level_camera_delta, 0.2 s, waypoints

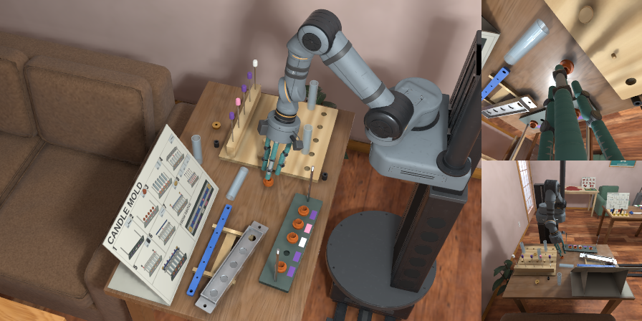R 82 1428 1101, -19 95 -26, 28 31 91, 36. Base. Camera 1498, -1 78 62, 100 1 0

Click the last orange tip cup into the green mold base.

R499501499509484497500 B500500500
